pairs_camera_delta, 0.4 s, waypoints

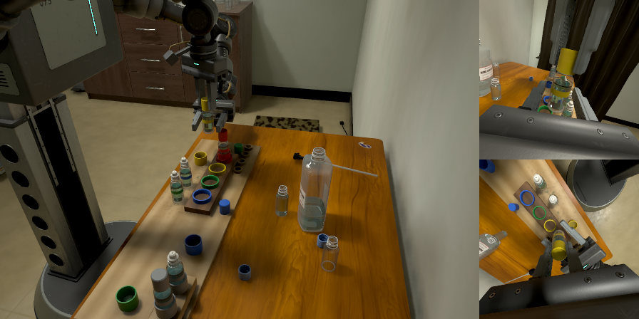R -82 -143 895, 2 83 55, -76 -35 54, 25. L -84 -85 916, -14 55 -82, -99 -7 13, 52. Base. Camera 590, -2 -84 -55

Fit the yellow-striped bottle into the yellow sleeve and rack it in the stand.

R: position x=-1 y=-2 z=-1 rotation rx=+0.0 ry=-3.5 rz=-2.2 grip=-15 | L: position x=+1 y=-5 z=+7 rotation rx=-0.3 ry=+0.1 rz=-0.1 | base forward=+0 left=+0 turn_left=+0.0
